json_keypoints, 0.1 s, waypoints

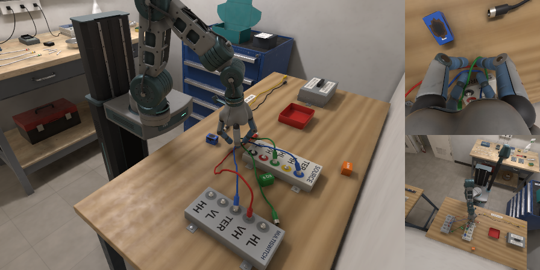R 467 61 36, 9 15 -98, 83 54 16, 33, tips 0 -26 158, 24 0 157, 0 26 158, -25 0 157. Base. Camera 817 -604 583, -49 64 -58, 78 62 2
{"arm": {"points": [456.6, 42.7, 154.3, 445.3, 46.7, 32.0, 488.7, 75.2, 40.2], "thumb": [0.0, -25.8, 157.5], "index": [24.5, 0.0, 156.8], "middle": [0.0, 25.8, 157.6], "ring": [-25.0, 0.0, 157.3]}, "base": [0.0, 0.0, 0.000]}

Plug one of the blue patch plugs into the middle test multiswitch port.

{"arm": {"points": [460.3, 38.1, 164.0, 448.6, 42.8, 41.8, 491.9, 70.9, 49.9], "thumb": [0.0, -26.5, 157.7], "index": [25.1, 0.0, 157.4], "middle": [0.0, 27.2, 157.6], "ring": [-25.6, 0.0, 157.2]}}
